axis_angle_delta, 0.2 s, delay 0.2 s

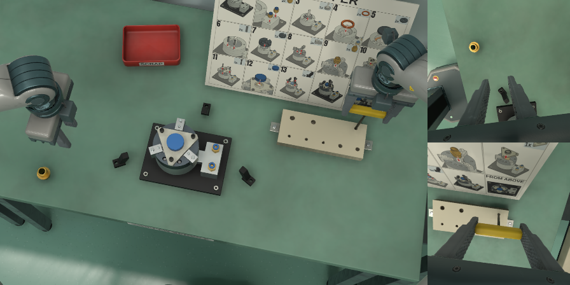R 637 -322 117, 0 0 -100, -7 -100 0, 79. L 494 303 160, 0 0 -100, 100 -8 0, 36. Base. Camera 119 -40 1328, 32 3 -95, 13 -99 1

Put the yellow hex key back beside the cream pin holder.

right position: 0.0 0.0 -1.2; rotation: 0.99 -0.16 0.00 0.1; gripper: 6.9
left position: 0.0 0.0 0.0
base: 0.0 0.0 0.0
